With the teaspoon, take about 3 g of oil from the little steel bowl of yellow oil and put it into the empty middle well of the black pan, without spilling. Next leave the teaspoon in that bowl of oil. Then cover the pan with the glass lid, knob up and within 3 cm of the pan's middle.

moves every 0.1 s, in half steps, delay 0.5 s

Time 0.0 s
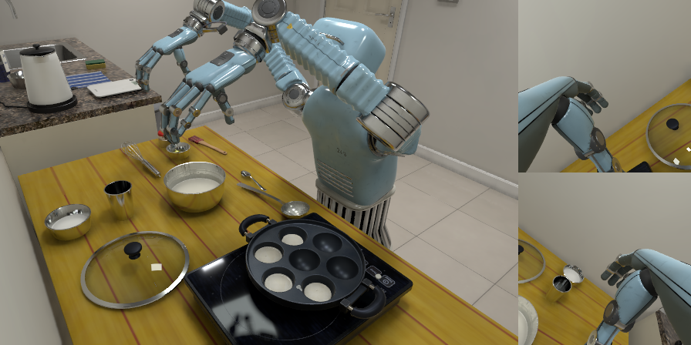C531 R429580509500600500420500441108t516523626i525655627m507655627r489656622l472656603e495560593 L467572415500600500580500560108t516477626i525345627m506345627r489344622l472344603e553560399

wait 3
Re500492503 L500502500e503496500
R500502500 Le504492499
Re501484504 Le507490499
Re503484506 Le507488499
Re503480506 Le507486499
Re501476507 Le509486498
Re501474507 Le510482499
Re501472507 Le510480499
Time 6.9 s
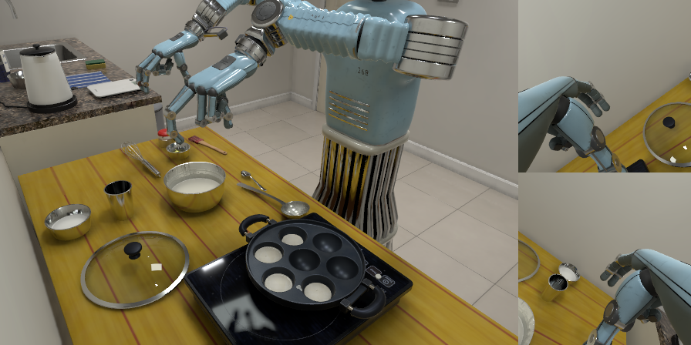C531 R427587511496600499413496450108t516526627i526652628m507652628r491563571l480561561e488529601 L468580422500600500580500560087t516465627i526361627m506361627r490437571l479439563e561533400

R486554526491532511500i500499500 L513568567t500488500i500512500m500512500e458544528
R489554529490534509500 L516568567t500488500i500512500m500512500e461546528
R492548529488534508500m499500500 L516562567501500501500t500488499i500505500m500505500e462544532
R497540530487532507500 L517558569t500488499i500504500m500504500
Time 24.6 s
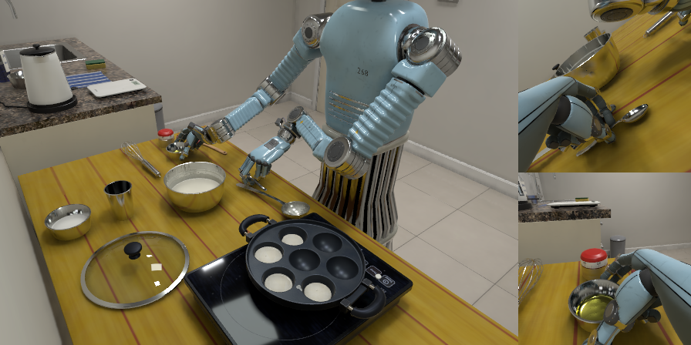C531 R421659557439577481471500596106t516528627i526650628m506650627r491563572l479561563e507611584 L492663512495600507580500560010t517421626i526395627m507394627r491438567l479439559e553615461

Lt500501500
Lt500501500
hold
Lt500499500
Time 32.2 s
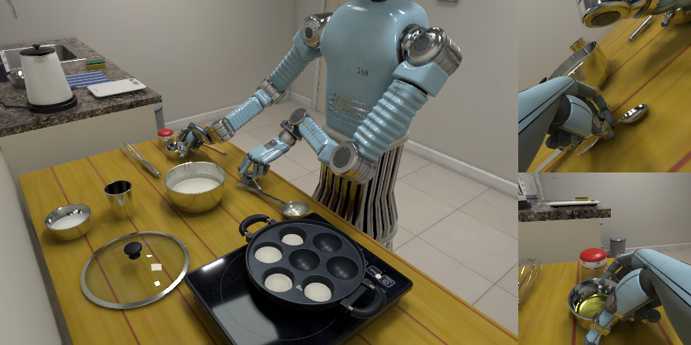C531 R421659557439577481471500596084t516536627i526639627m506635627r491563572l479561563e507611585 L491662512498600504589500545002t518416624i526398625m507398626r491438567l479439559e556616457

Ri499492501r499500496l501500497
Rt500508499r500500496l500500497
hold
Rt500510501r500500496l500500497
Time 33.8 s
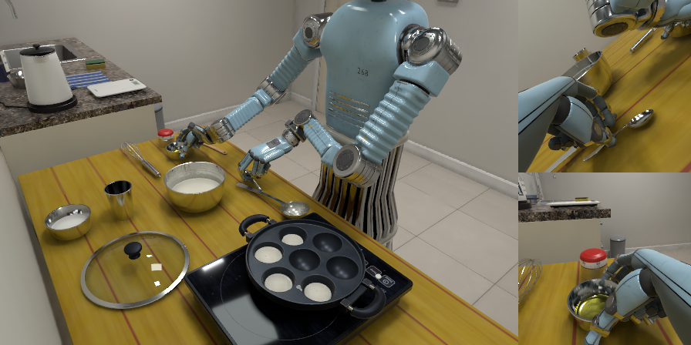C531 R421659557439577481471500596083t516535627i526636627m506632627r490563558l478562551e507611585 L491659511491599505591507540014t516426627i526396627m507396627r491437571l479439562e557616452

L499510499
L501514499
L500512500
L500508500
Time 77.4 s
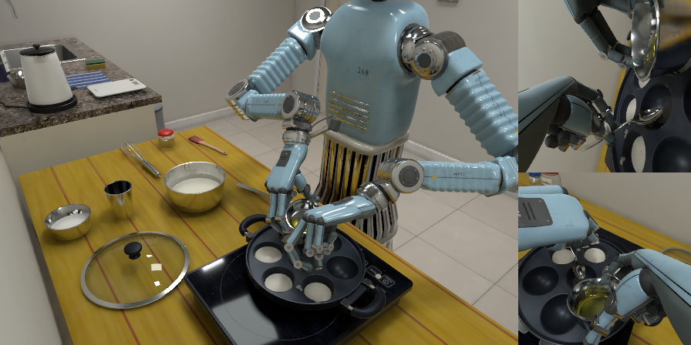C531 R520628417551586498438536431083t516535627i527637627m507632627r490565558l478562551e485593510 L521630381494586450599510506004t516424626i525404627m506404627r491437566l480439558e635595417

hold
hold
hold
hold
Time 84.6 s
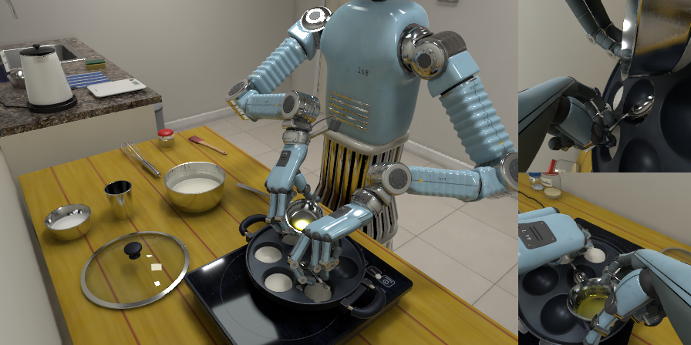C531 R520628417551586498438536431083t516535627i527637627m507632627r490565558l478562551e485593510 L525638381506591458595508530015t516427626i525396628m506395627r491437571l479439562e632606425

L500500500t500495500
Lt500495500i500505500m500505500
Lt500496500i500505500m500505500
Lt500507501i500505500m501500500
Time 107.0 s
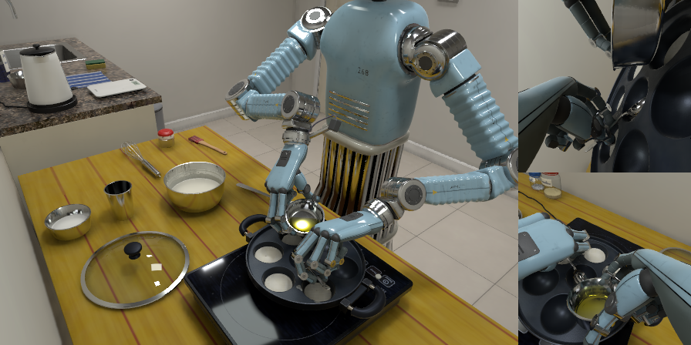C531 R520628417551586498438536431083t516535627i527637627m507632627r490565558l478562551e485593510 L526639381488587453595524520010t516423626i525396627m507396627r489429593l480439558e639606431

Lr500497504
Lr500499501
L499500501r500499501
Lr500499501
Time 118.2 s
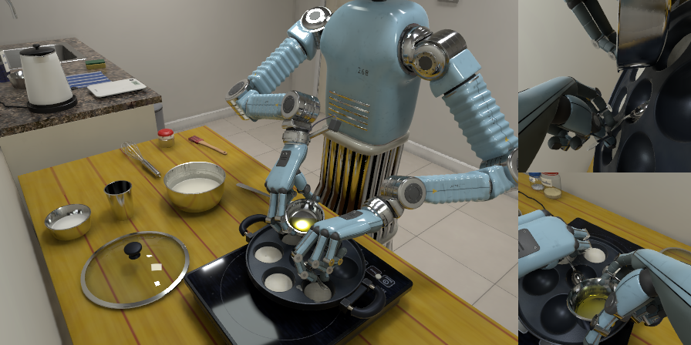C531 R520628417551586498438536431083t516535627i527637627m507632627r490565558l478562551e485593510 L525637381488587453595524520016t516428627i526396628m507396627r490436578l480439562e639606431

Lt500499500
Lt500499500r500500498
hold
hold
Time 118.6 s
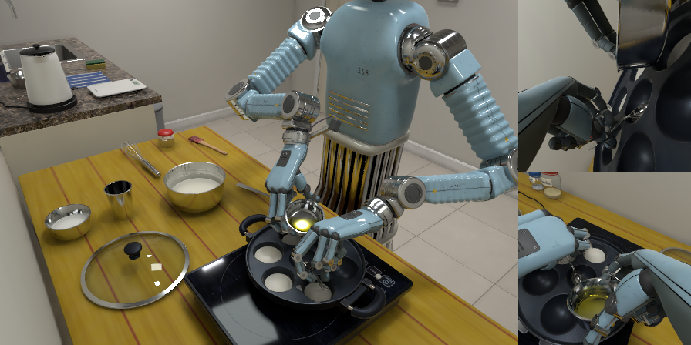C531 R520628417551586498438536431083t516535627i527637627m507632627r490565558l478562551e485593510 L525637381488587453595524520015t516427627i526396628m507396627r490437575l480439562e639606431

L500500500501502499500r500499498
L500502500500506497500
L500502500502510496500
L500502500502510496500
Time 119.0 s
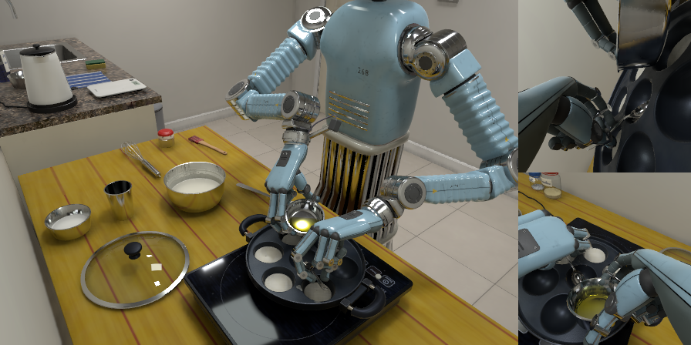C531 R520628417551586498438536431083t516535627i527637627m507632627r490565558l478562551e485593510 L525637381488587453595524520014t516426627i526396628m507396627r491438573l480439562e639606431

L500502500502510496500
L500500500503510497500
L500500500503506497500
hold
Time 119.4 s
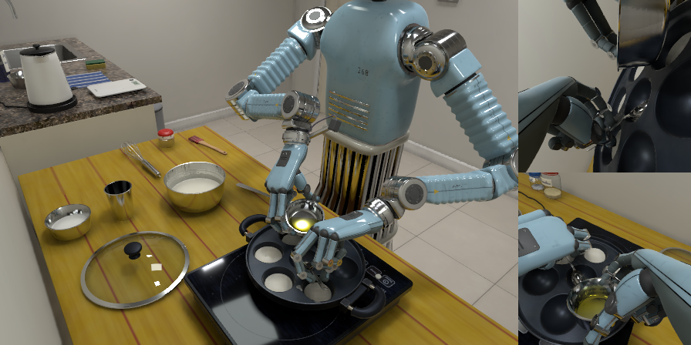C531 R520628417551586498438536431083t516535627i527637627m507632627r490565558l478562551e485593510 L525638381488588454596522515014t516426626i526396628m507396627r491437572l479439562e639602427

hold
L501500501500502500500
hold
L500500500
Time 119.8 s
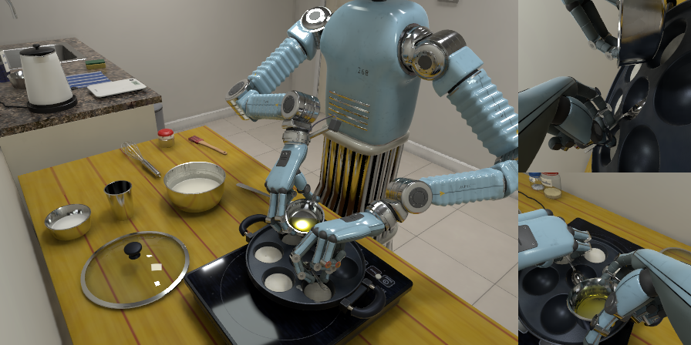C531 R520628417551586498438536431083t516535627i527637627m507632627r490565558l478562551e485593510 L525638381487589456598519510014t516426626i526396628m507396627r491437572l479439562e640596422

hold
hold
hold
hold
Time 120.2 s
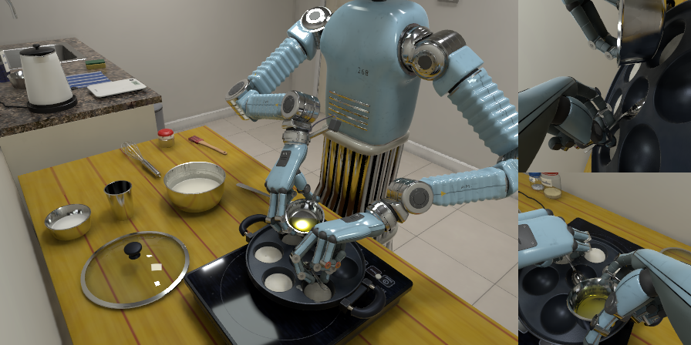C531 R520628417551586498438536431083t516535627i527637627m507632627r490565558l478562551e485593510 L525638381487589456598519510014t516426626i526396628m507396627r491437572l479439562e640596421

hold
Lt500499500i500503500m500502500
Lt500494500i500505500m500505500
Li500505500m500505500
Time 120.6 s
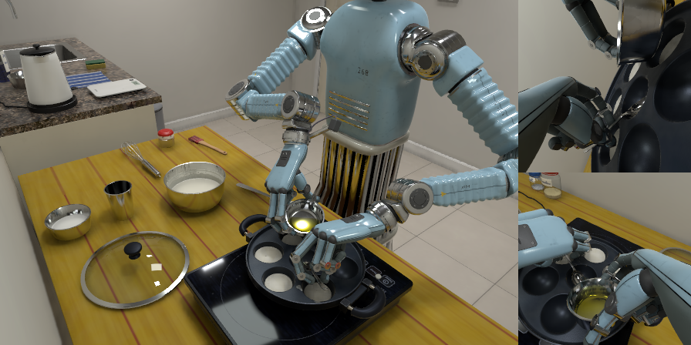C531 R520628417551586498438536431083t516535627i527637627m507632627r490565558l478562551e485593510 L525638381487589456598519510014t516426626i526396628m507396627r491437572l479439562e640596421

Lt500497500i500505500m500505500
Li500505500m500505500
Lt500498500i500500499m500505500
Lt501495498i500500499m500500499r500500499l501500499
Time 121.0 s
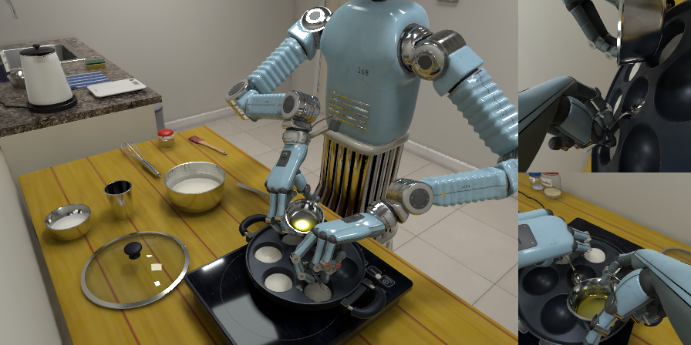C531 R520628417551586498438536431083t516535627i527637627m507632627r490565558l478562551e485593510 L525638381487589456598519510010t516425627i526398628m507398627r491437572l479439562e640596421

Lr500500496l501500497
Lt500496499i500502500m500499500l501500497
Lr500500496l500500497
Lm500501500r499500496l500500497
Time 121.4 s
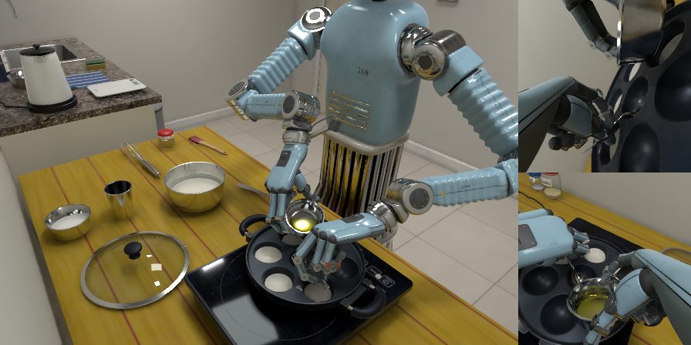C531 R520628417551586498438536431083t516535627i527637627m507632627r490565558l478562551e485593510 L525638381487589456598519510001t516421626i526403627m507405627r491437572l479439562e640596421

hold
Lr499499497
hold
hold
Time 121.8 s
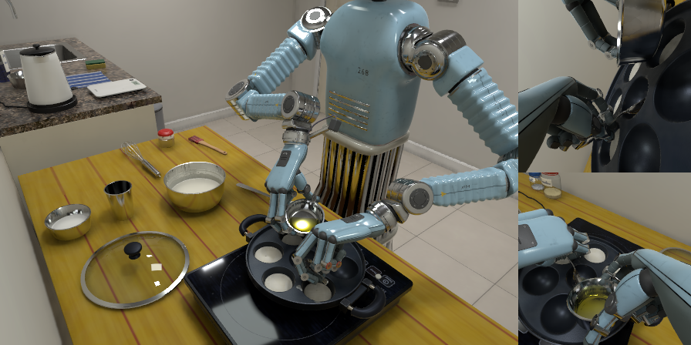C531 R520628417551586498438536431083t516535627i527637627m507632627r490565558l478562551e485593510 L525638381487589456598519510000t516417625i526404627m507403627r491437568l479439558e640596421

hold
hold
hold
hold
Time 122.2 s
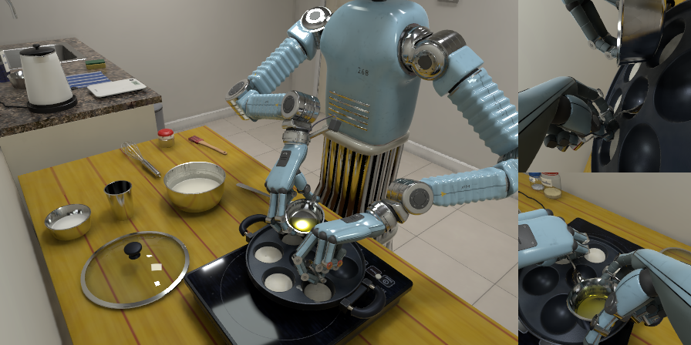C531 R520628417551586498438536431083t516535627i527637627m507632627r490565558l478562551e485593510 L525638381487589456598519510000t516416625i526404627m507404627r490437565l479439557e640596421

hold
hold
hold
Lt500504501i500497500m500497500r500500501l501500501
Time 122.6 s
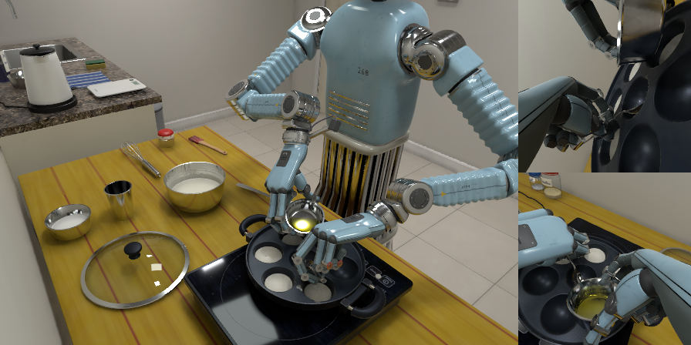C531 R520628417551586498438536431083t516535627i527637627m507632627r490565558l478562551e485593510 L525638381487589456598519510000t516416625i526404627m507404627r490437565l479439557e640596421

Lt500509502i500492500m500492500r500500503l501500502
Lt500512502i500489500m500489500
Lt500510502r500500503l500500502
Lr500500503l500500502
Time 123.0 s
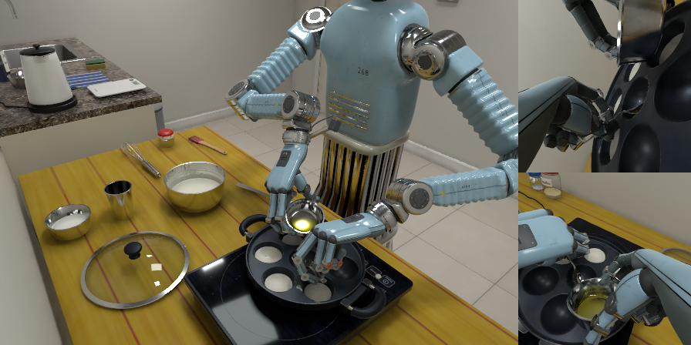C531 R520628417551586498438536431083t516535627i527637627m507632627r490565558l478562551e485593510 L525638381487589456598519510000t516416625i526404627m507403627r490437565l479439557e640596421

Ll501500502
Lr500500503l501500502
hold
Ll501500501
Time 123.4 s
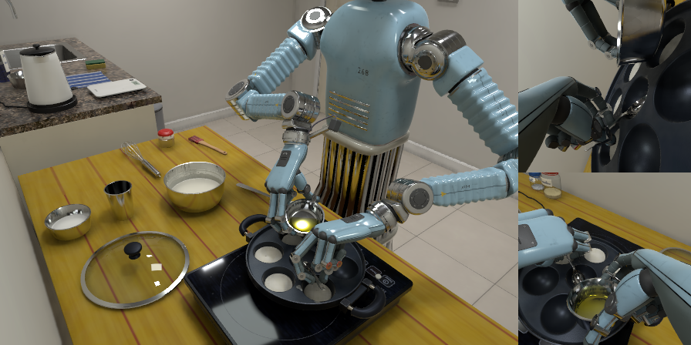C531 R520628417551586498438536431083t516535627i527637627m507632627r490565558l478562551e485593510 L525638381487589456598519510019t516428627i526393627m507393627r491437568l479439559e640596421

Ll501500501
hold
L500498500501498499500
L499494496506492492500
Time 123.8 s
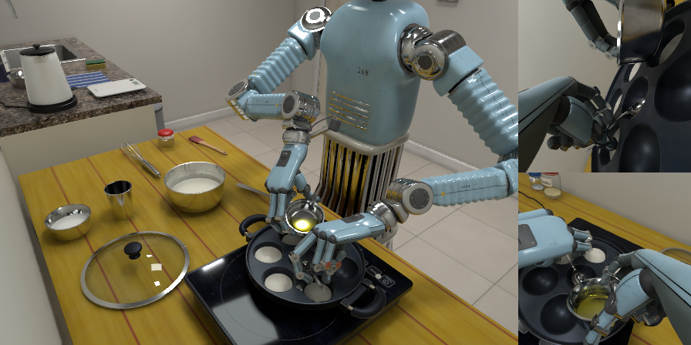C531 R520628417551586498438536431083t516535627i527637627m507632627r490565558l478562551e485593510 L525638381487589456598519510021t516430628i526392627m507392627r491437572l479439562e640596421

L498490491512488484500
L496486487515484478500
L496484484517482477500
L496486484515482475500
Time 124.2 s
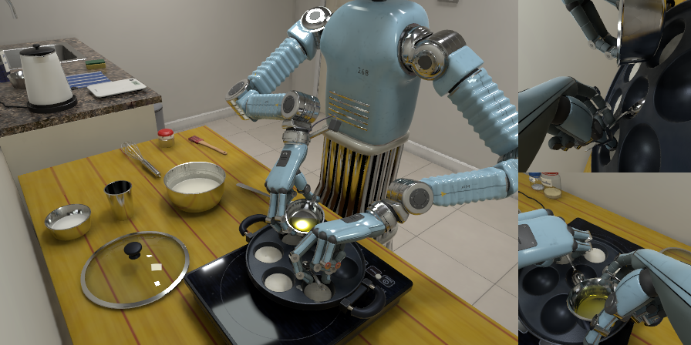C531 R520628417551586498438536431083t516535627i527637627m507632627r490565558l478562551e485593510 L525638381487589457598519510021t516430628i526392627m507392627r491437572l479439562e640596421

L496490484511482471500
L495492488507484469500
L495494488506486468500
L496496490504488466500
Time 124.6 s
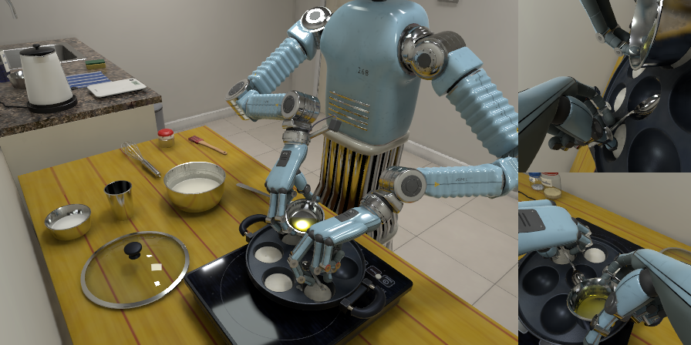C531 R520628417551586498438536431083t516535627i527637627m507632627r490565558l478562551e485593510 L525636379506594466597502523021t516430628i526392627m507392627r491437572l479439562e634593414

L495498491503490470500
L496498496502492479500
L499498499501496486500
hold
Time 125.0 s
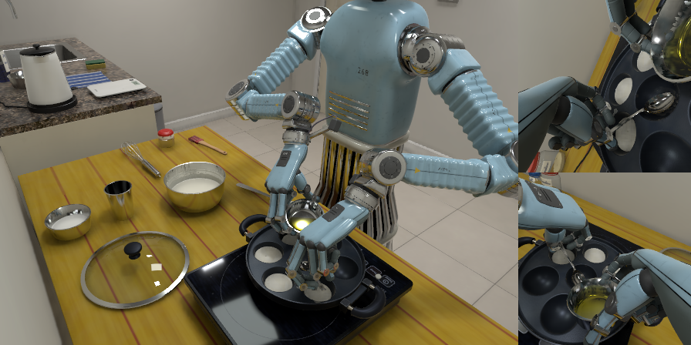C531 R520628417551586498437536431083t516535627i527637627m507632627r490565558l478562551e485593510 L526634376531592475592478534021t516430628i526392627m507392627r491437572l479439562e621590406

hold
hold
hold
hold
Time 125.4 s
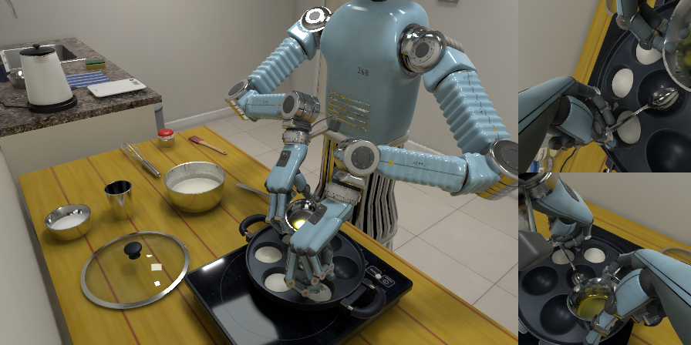C531 R520628417551586498438536431083t516535627i527637627m507632627r490565558l478562551e485593510 L526634375548585479584462539021t516430628i526392627m507392627r491437572l479439562e610589402

Le502488493
Le504460480
Le504438472
Le504432472
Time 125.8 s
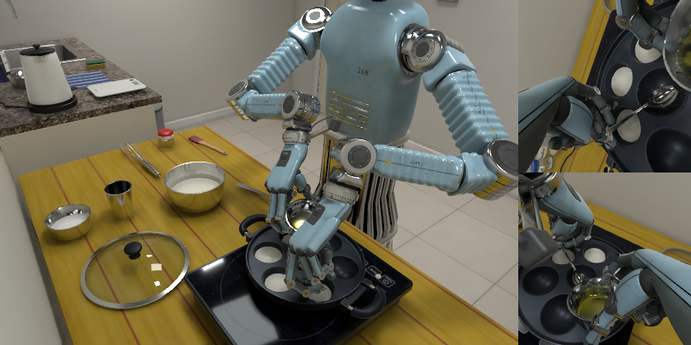C531 R520628417551586498438536431083t516535627i527637627m507632627r490565558l478562551e485593510 L526634375548585478584462539021t516430628i526392627m507392627r491437572l479439562e610589402

Le498432474
Le497434479
Le492438483
Le489440485
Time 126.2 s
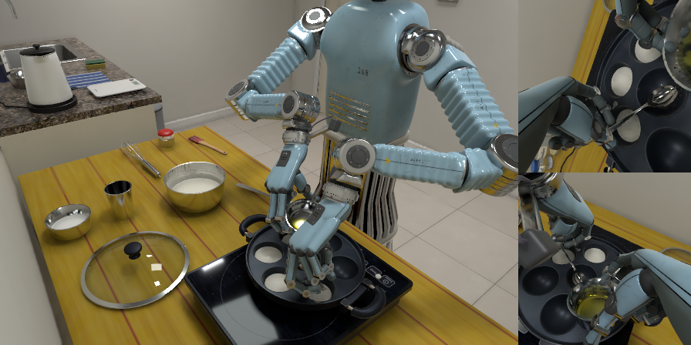C531 R520628417551586498438536431083t516535627i527637627m507632627r490565558l478562551e485593510 L526634375549585478584462539021t516430628i526392627m507392627r491437572l479439562e610581399

Le486444488
Le486448491
Le485448492
Le482456495
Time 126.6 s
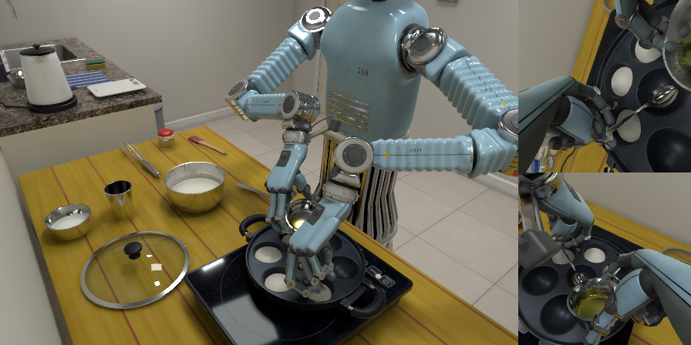C531 R520628417551586498438536431083t516535627i527637627m507632627r490565558l478562551e485593510 L526634375548585478584462539021t516430628i526392627m507392627r491437572l479439562e610567394

hold
hold
hold
hold
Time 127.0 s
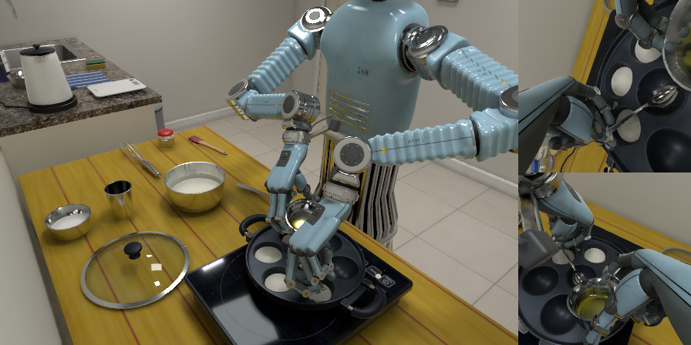C531 R520628417551586498438536431083t516535627i527637627m507632627r490565558l478562551e485593510 L526634375548585478584462539021t516430628i526392627m507392627r491437572l479439562e607555391

hold
hold
hold
hold
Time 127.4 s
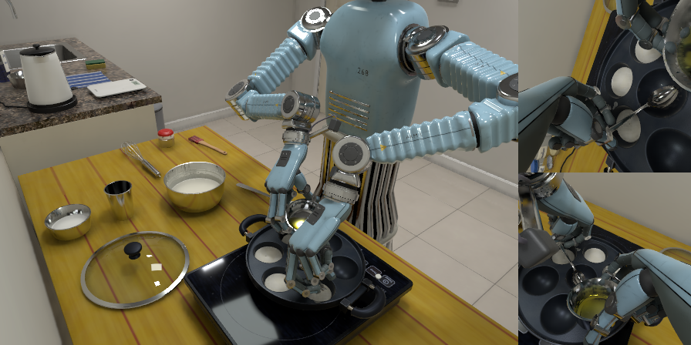C531 R520628417551586498438536431083t516535627i527637627m507632627r490565558l478562551e485593510 L526634375548585478584462539021t516430628i526392627m507392627r491437572l479439562e606552391

L500500500
hold
hold
L497500500
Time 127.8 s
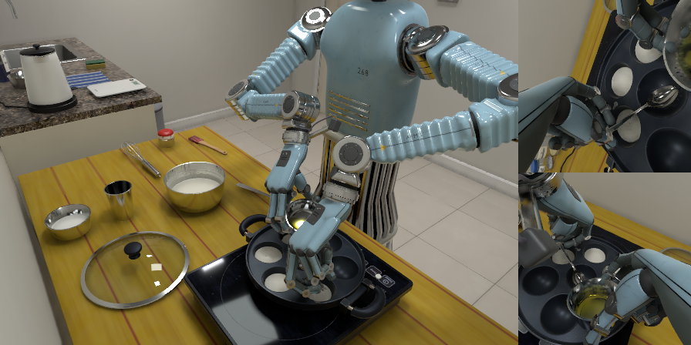C531 R520628417551586498438536431083t516535627i527637627m507632627r490565558l478562551e485593510 L526634375548585478584462539021t516430628i526392627m507392627r491437572l479439562e606552391

L496504498500502503500
L497506500498506507500
L500506500498508507500
L501506501498506507500
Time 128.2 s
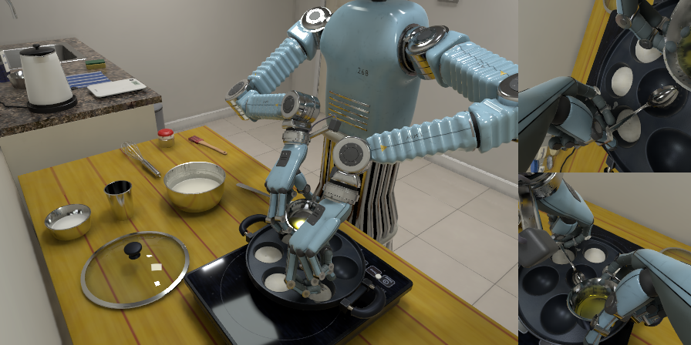C531 R520628417551586498438536431083t516535627i527637627m507632627r490565558l478562551e485593510 L526634374548585478584462539021t516430628i526392627m507392627r491437572l479439562e606552391

L501504501500504506500
L501502501
L501500501499502501500
hold
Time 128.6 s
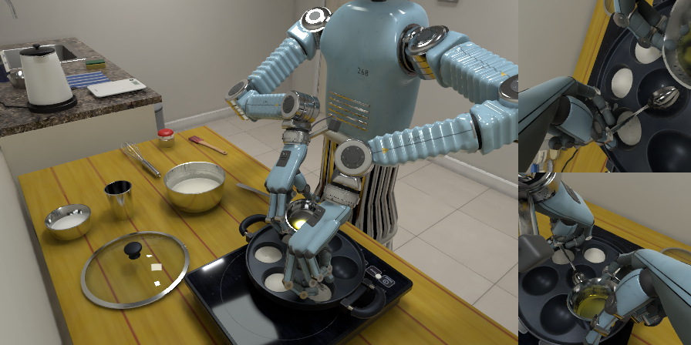C531 R520628417551586498438536431083t516535627i527637627m507632627r490565558l478562551e485593510 L525635374544587476587466536021t516430628i526392627m507392627r491437572l479439562e607553391

hold
hold
hold
Lt500497499i500502500m500502500
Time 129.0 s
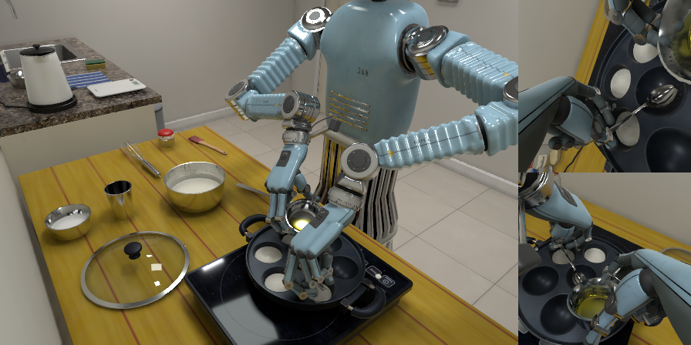C531 R520628417551586498438536431083t516535627i527637627m507632627r490565558l478562551e485593510 L525636374541587474588468534021t516430628i526392627m507392627r491437572l479439562e609553392

L499498501t500490498i500505500m500505500
hold
Li500505500m500505500
Lt500501500i500505500m500505500
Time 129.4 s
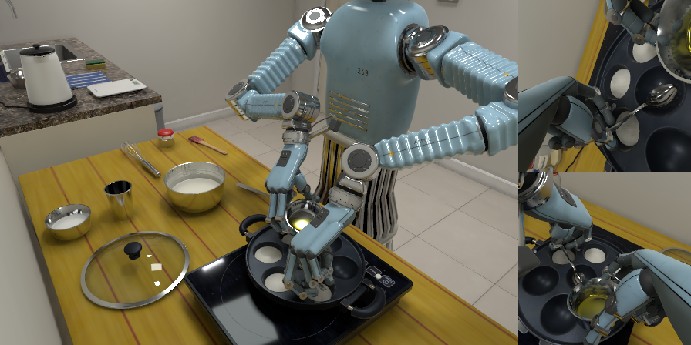C531 R520628417551586498438536431083t516535627i527637627m507632627r490565558l478562551e485593510 L525636374541587474588468534021t516430628i526392627m507392627r491437572l479439562e609553392

Lt500501500i500505500m500505500
Lt500498499i500505500m500505500
Lt500503500i500505500m500505500
Lt500503500i500504500m500505500
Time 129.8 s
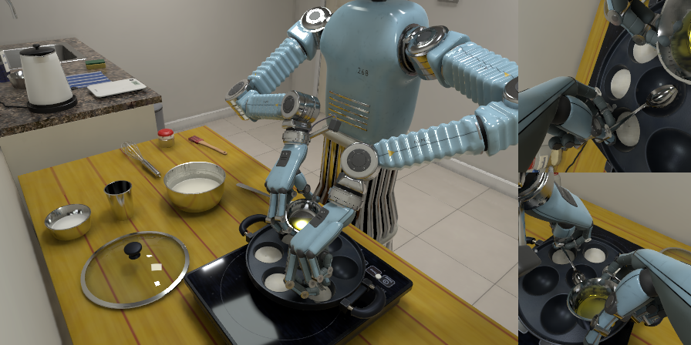C531 R520628417551586498438536431083t516535627i527637627m507632627r490565558l478562551e485593510 L525636374541587474588468534007t516420626i526398627m507397627r491437572l479439562e609553392

Lt500499500
Lt500497500
hold
Lt500503500
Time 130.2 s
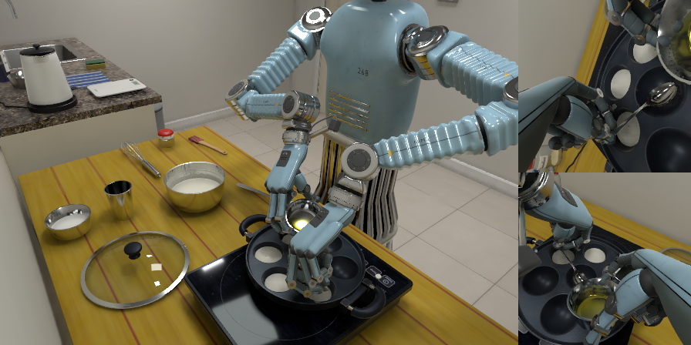C531 R520628417551586498438536431083t516535627i527637627m507632627r490565558l478562551e485593510 L525636374541587474588468534001t516422626i526405627m507405627r491437572l479439562e609553392

Lt500505500
hold
Lt500502500
hold
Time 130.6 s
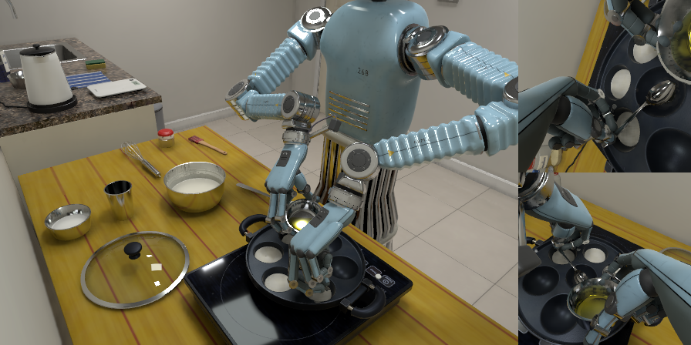C531 R520628417551586498438536431083t516535627i527637627m507632627r490565558l478562551e485593510 L525636374541587474588468534000t516420626i526406627m507407627r491437572l479439562e609553392

hold
Lt500504501i500501500
Lt500502500i499502500m500501500r500500497l501500499
Lt500499500i499500500m500500501r500499500l501500500
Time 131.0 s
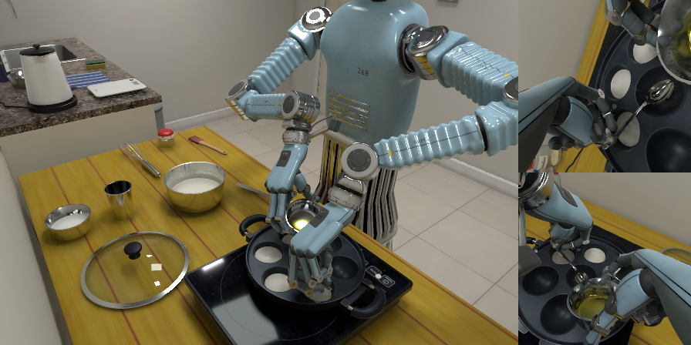C531 R520628417551586498438536431083t516535627i527637627m507632627r490565558l478562551e485593510 L525636374541587474588468534002t516425626i526406627m507407627r491437572l479439562e609553392

Lt500497500
Lt500495500i500499500m500499500
Lt500497500
Lt500501500
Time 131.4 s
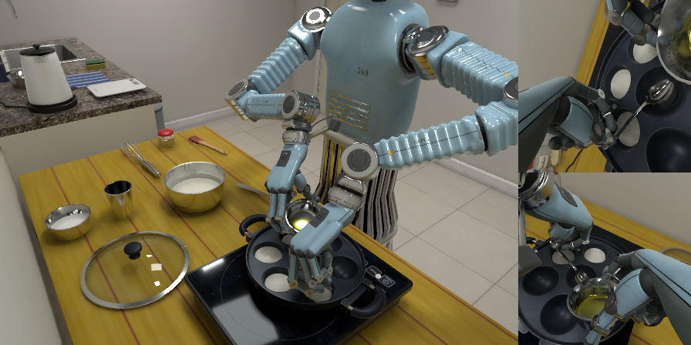C531 R520628417551586498438536431083t516535627i527637627m507632627r490565558l478562551e485593510 L525636374541587474588468534003t516427626i526407627m507407627r491437572l479439562e609553392

Lt500502500
hold
hold
hold
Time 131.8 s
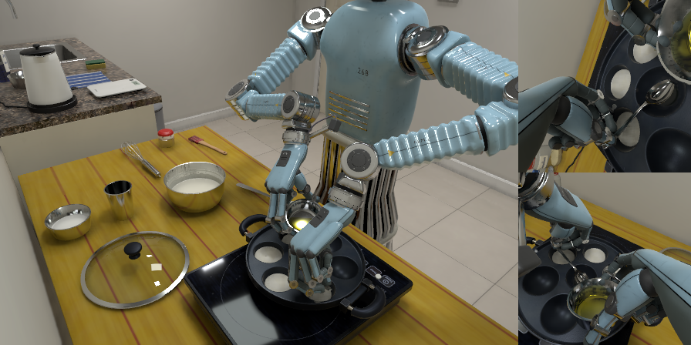C531 R520628417551586498438536431083t516535627i527637627m507632627r490565558l478562551e485593510 L525636374541587474588468534000t516423626i525407627m507407627r491437572l480439562e609553392

Lt500504501i500499500
Lt500502501i500501500m500501500r500500498l500500499
Lt501500500m500502500r500501496l500500497
Lt500499499m500502499l501500496
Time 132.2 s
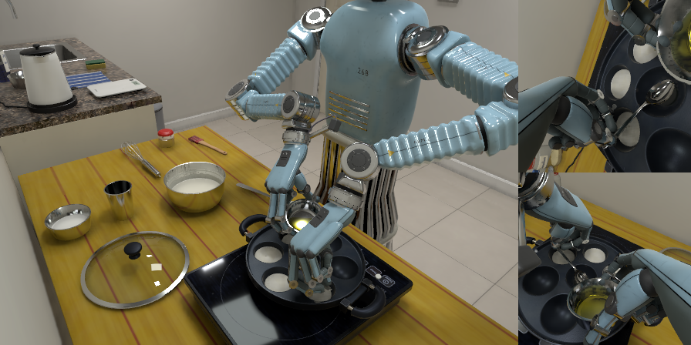C531 R520628417551586498438536431083t516535627i527637627m507632627r490565558l478562551e485593510 L525636374541587474588468534002t516425626i525407627m507406627r491437572l480439562e609553392

Lt500499498r499500496
Lr499500496l501500497
Lt500498499i500501500r500500496l500500497
Lt500498501i500499500m500498501r500499505l500501505
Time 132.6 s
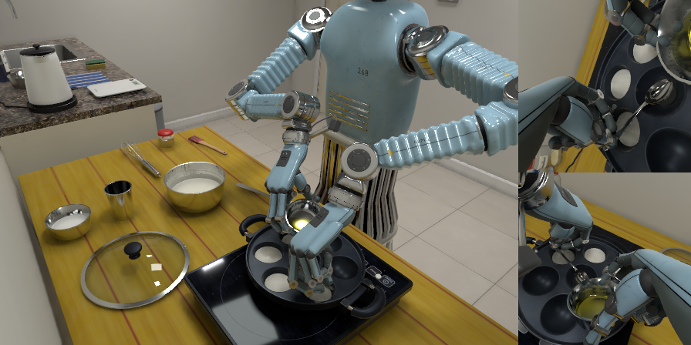C531 R520628417551586498438536431083t516535627i527637627m507632627r490565558l478562551e485593510 L525636374541587474588468534002t516426627i525407627m507408627r491437570l479439560e609553392

Lt500498501l501501506
Lt500497501
Lt500501500
Lt500501500
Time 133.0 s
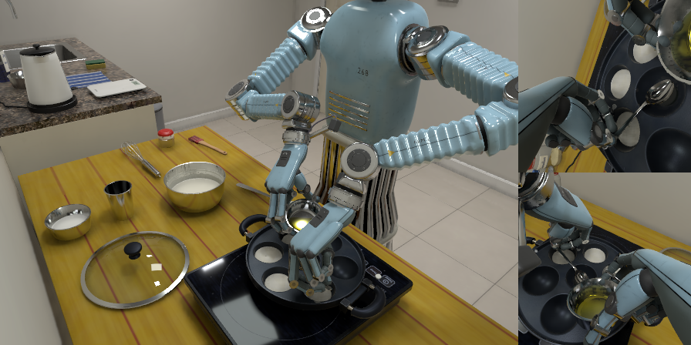C531 R520628417551586498438536431083t516535627i527637627m507632627r490565558l478562551e485593510 L525636374541587474588468534000t516425625i525408627m507409626r491438565l479439556e609553392

hold
hold
hold
hold
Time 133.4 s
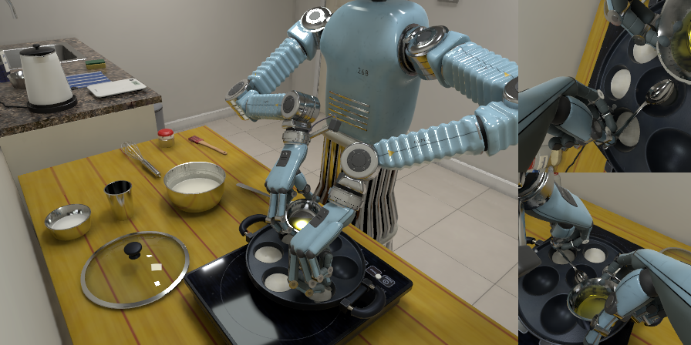C531 R520628417551586498438536431083t516535627i527637627m507632627r490565558l478562551e485593510 L525636374541587474588468534000t516423627i525407627m507407627r491437572l480439562e609553392

Lt500504501m500501500r500500499
Lt500501500i500501499m500502499r500500496l500500497
Li500501500r500501496l501500496
Lt500499499i500501500r500500496
